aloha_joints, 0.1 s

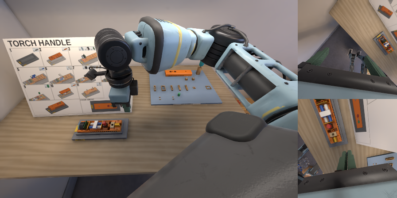R joints 129 34 -84 113 96 -96 22, 463 -117 94, 0 -1 -100, 84 -54 0, 5. L joints 156 54 -91 103 114 -109 53, 469 289 265, 0 0 -100, 0 -100 0, 110. Torso joints 272. Base. Head -34 48. Camera 219 -44 410, 55 -38 -74, -56 -83 0
[2.728, 0.936, -1.583, 1.798, 1.995, -1.903, 0.932, 1.00, 2.244, 0.586, -1.470, 1.969, 1.667, -1.680, 0.392, 0.04, 0.272, 0.000, 0.000, 0.000, -0.599, 0.840]

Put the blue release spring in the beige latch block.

[2.729, 0.935, -1.582, 1.798, 1.996, -1.902, 0.934, 1.00, 2.245, 0.442, -1.483, 1.888, 1.654, -1.660, 0.452, 0.00, 0.272, 0.000, 0.000, 0.000, -0.599, 0.840]
